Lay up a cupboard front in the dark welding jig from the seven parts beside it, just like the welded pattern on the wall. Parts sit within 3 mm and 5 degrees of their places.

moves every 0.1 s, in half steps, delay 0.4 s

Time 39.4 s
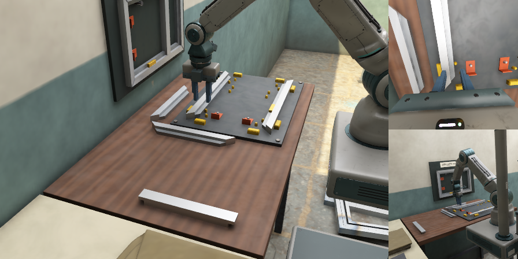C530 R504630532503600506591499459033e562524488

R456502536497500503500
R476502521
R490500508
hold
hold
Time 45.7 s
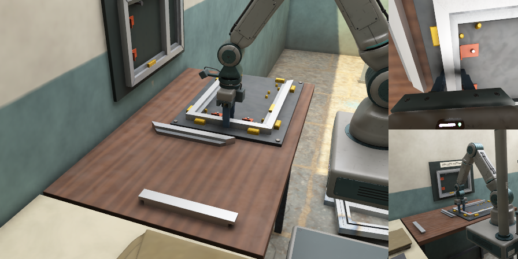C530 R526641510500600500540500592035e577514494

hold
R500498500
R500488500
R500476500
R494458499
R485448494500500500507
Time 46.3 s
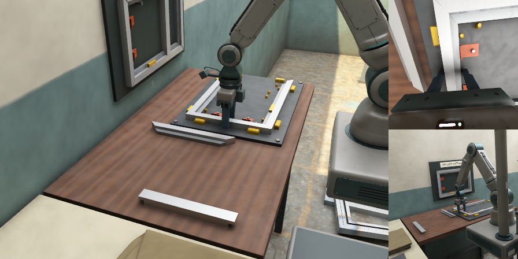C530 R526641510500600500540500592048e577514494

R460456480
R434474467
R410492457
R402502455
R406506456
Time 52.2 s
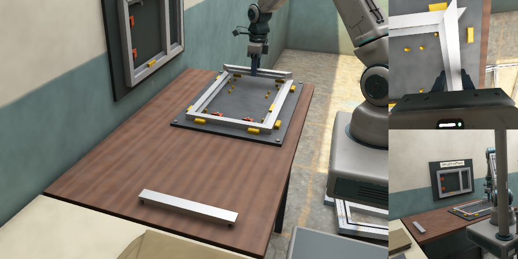C530 R559631593500600500540500592035e594522531

hold
hold
hold
R500502502500498500500
R497506503
R498510501
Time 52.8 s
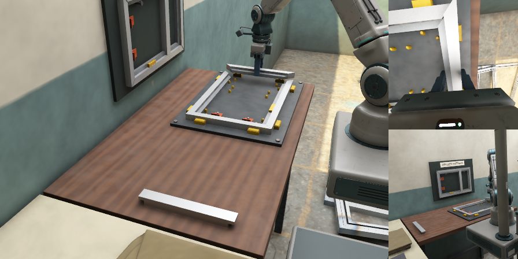C530 R563633599500600500540500592035e595525535

R497512497
R498510493
R496508493
R497510495
R499514496
R500518498
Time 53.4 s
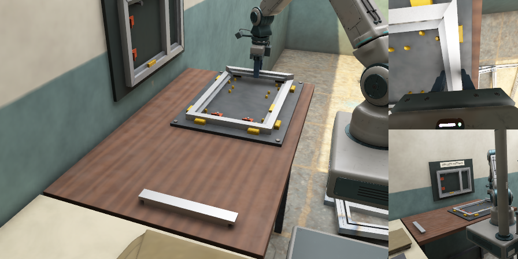C530 R563636599500600500540500592035e594526536

R500518500
R500512500
hold
hold
R500500500502500500512
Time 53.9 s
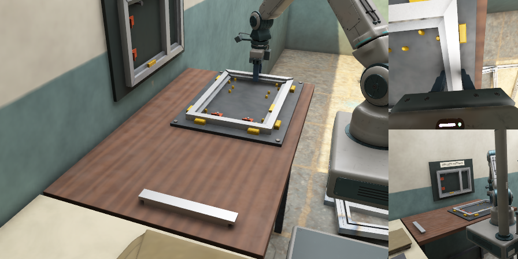C530 R562639598500600500540500592035e593527537

hold
R500500500500500500500
R500500500
R500498500
R500486498
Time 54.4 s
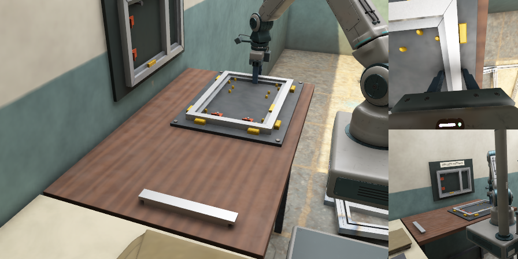C530 R562640598500600501540499592047e593528537

R500472498
R498456491
R491448479500500500503
R480454448
R469470418
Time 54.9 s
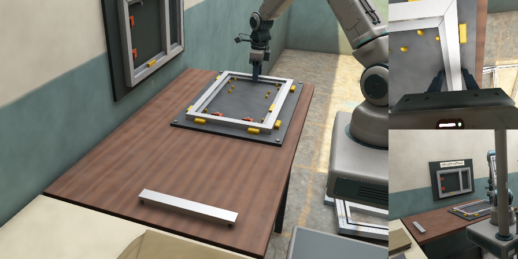C530 R562639598500600501540499592047e593527537

R460486395
R458494388
R456500386
R456502386
R456502386
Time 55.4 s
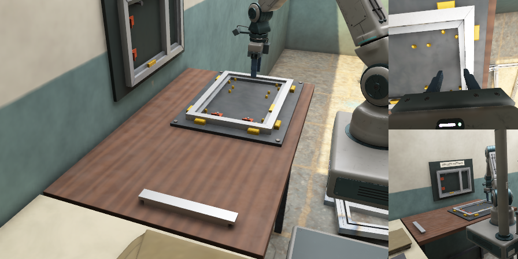C530 R558629586500600501540499592050e594519528

R458500386
R458500386
R458500386
R458502386
R458502386
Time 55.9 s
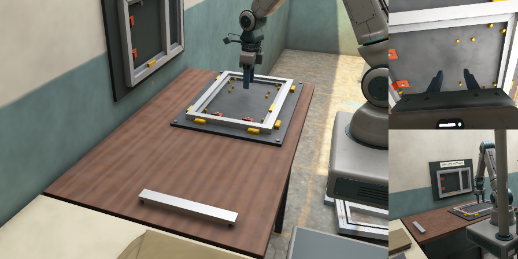C530 R547629558500600501540499592050e592512513

R456502386
R457502384
R457500384
R459502385
R458502386
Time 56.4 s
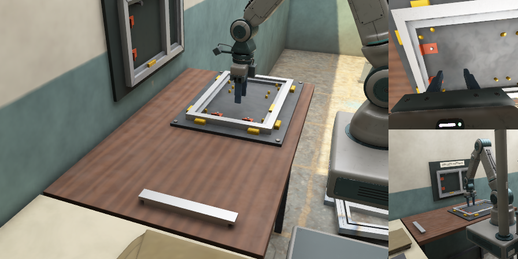C530 R537630529500600501540499592050e589509500

R458502386
R458502386
R458502386e473510467
R458502386
R458502386
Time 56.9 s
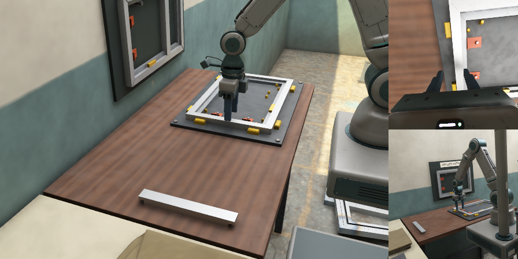C530 R526630500500600501540499592050e585508489

R459502385
R459502385
R458502386
R458502386
R458502386
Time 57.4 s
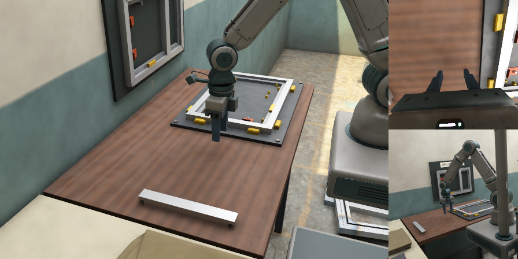C530 R515631472500600501540499592050e578511479

R458502386
R460502387
R460504387
R463504394
R464502404
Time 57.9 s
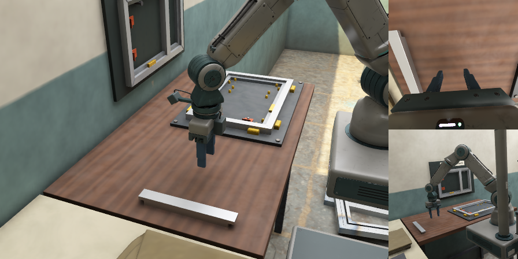C530 R505631443500600501540499592050e570518466

R474500432
R484500457
R493500480
hold
hold
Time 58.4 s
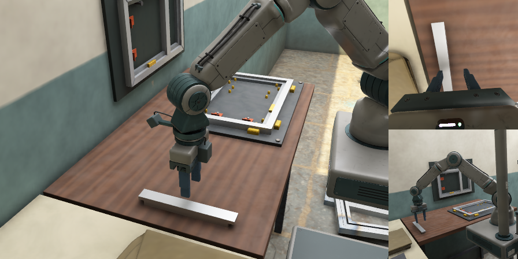C530 R495631417500600501539499592050e561528453

hold
hold
hold
R500512502
R499524504
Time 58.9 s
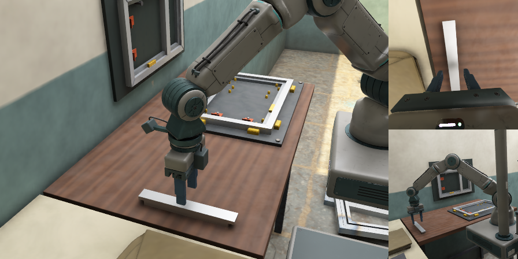C530 R493631413500600501539499592050e560531449

R497544503
R498554501
R500550500
R502536500
R500516500
hold
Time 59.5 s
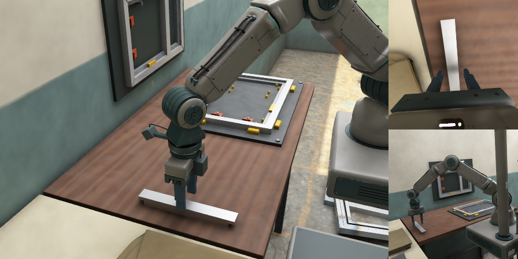C530 R493637414500600501539499592050e558533449

R500500500
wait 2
R500500500500500500460
R500500500500500500460
R500500500500500500467
hold
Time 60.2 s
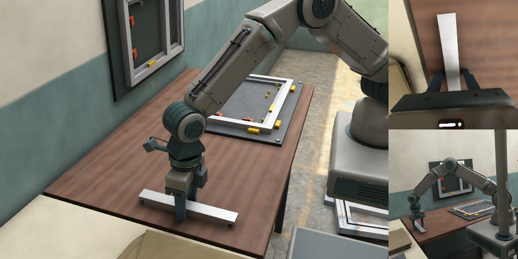C530 R493644413500600501539499592050e556536448

R500492500
R500480500
R501460502
R502440507
R508434527
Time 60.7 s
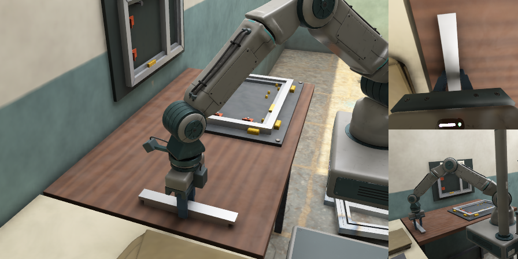C530 R493644413500600501539499592029e556536448

R519446556
R530466586
R536482602500500500500
R540492611
R540498613
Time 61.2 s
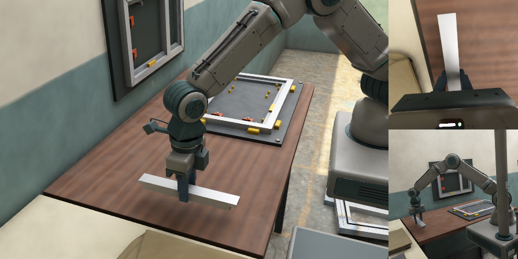C530 R494632417500600501539499592029e560531450

R540498613501500502500
R540498613
R540498613
R540498613
R540498611
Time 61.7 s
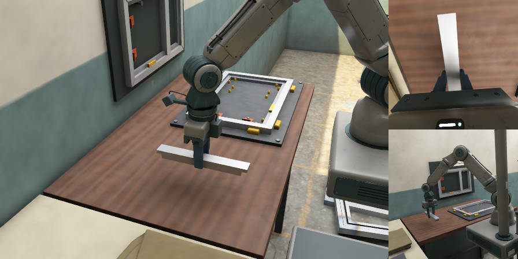C530 R503629443499600500539500592029e568519463

R542498612
R540498613
R540498613502500500500
R540500613
R542500614
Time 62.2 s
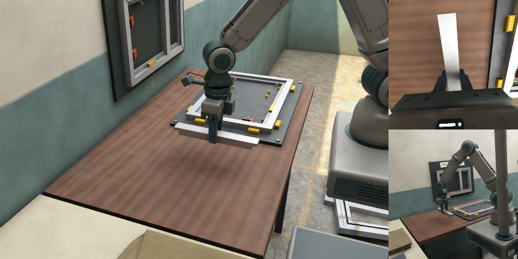C530 R514629471498600501539500592029e577512476

R542500614500500502500
R540498613
R542498614
R540500613
R542500614502500500500
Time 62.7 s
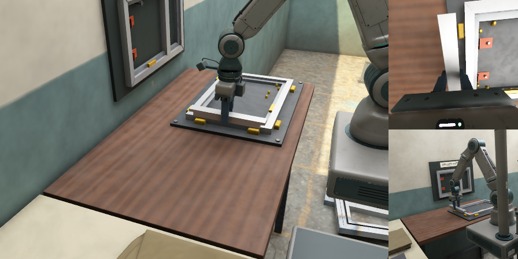C530 R524629499498600501539500592029e584508486

R542500614
R542498612
R540500611
R540504611
R542510612
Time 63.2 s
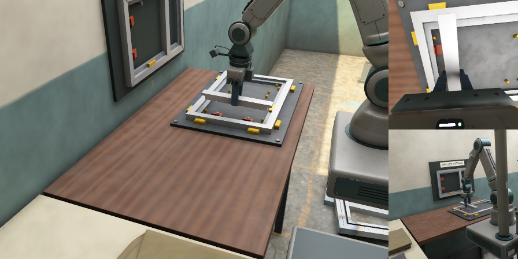C530 R534629527496600501539500592029e589508497

R539514609501500502500
R537516600
R530516580
R519512554
R511508530
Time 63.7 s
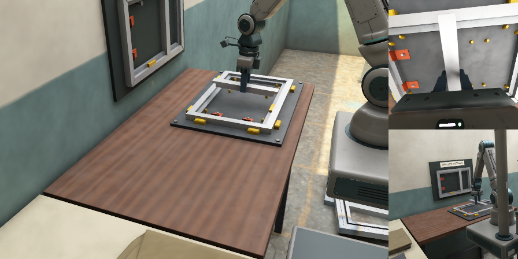C530 R545631555496600502539500592029e592511510

hold
hold
hold
hold
R499502498500502500500
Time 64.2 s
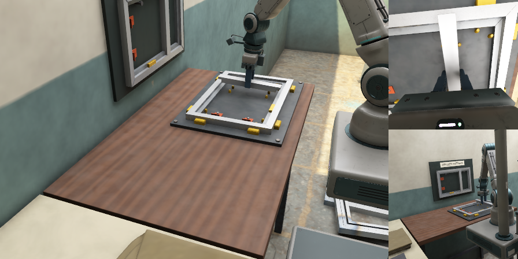C530 R550634570495600502539500592029e592515520

R499508498
R499514498
R502516499
R504516499
R505514497
R505512497500500498500
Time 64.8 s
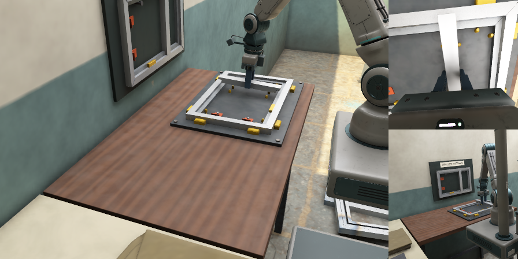C530 R550635570495600502540500592029e592516520

R502510499499500496500
R500512500498500493500
R498512500498500493500
R498508500
hold
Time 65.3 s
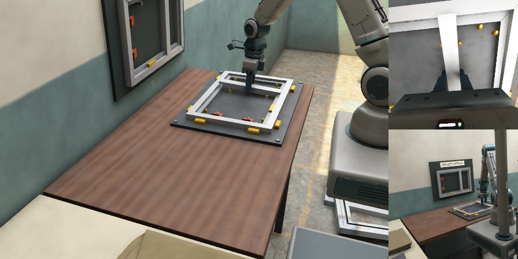C530 R551638570496600502540500592029e591517522

hold
R500500500498500500513
hold
R500500500500500500500
hold
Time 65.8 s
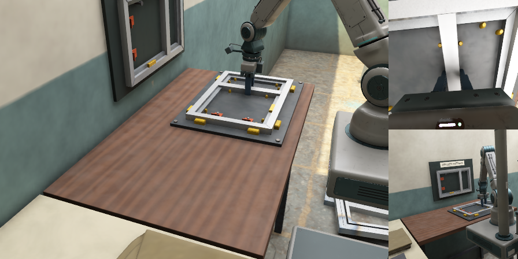C530 R551641570500600501540499592029e588519523

hold
hold
R500498500
R500488500
R500470500
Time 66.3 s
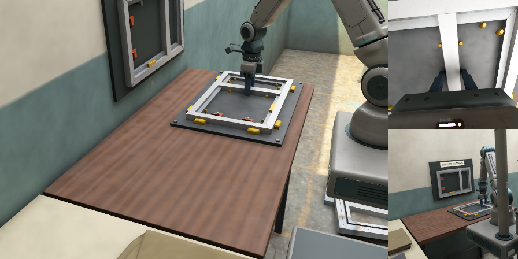C530 R551641570500600501539499592042e588519523

R500442498
R503418497500500500538
R512400486
R520396476
R533398461
R541404452
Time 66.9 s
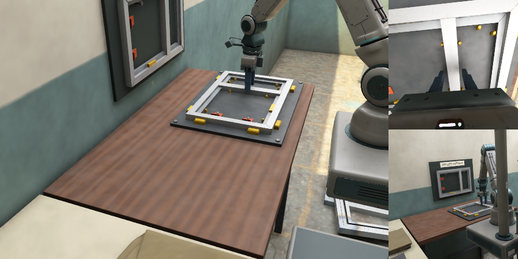C530 R551633570500600501539499592042e590517520

R544414449
R539426452
R530448462
R518468476
R509486490
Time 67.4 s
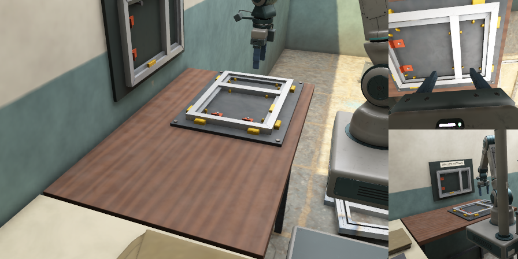C530 R558608561500600501539499592080e603505505

hold
hold
hold
hold
hold
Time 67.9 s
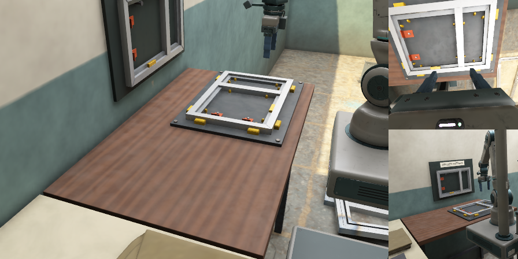C530 R563598554500600501539499592080e612500494

hold
hold
hold
hold
hold
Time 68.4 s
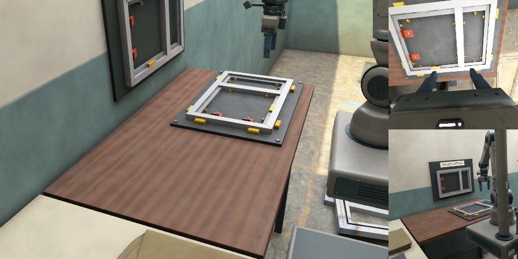C530 R563598554500600501539499592080e612500494

hold
hold
hold
hold
hold
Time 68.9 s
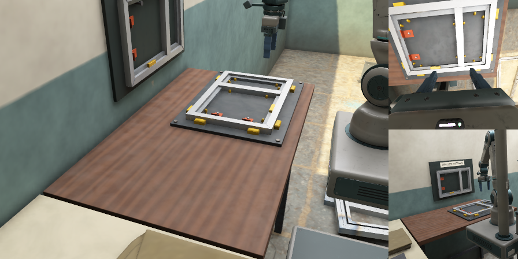C530 R563598554500600501539499592080e612500494

done
